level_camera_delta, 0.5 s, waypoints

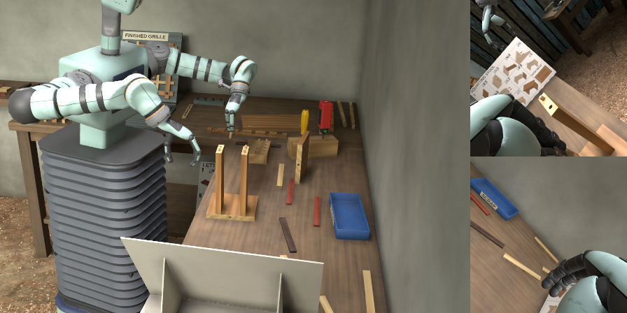R -125 570 1241, 0 100 0, 99 0 -15, 45, tips 13 10 104, 18 68 106, 4 68 105. L -2 634 1623, -2 100 -5, 23 5 97, 0, tips 12 -32 105, 18 -39 104, 4 -43 107. Base. Camera 893, 1 41 91, 100 -2 0

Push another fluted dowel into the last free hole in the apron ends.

R500500501500500500499i500500500m500500500 L470486418498499500500t501492498i500500499m500506497 B500500500
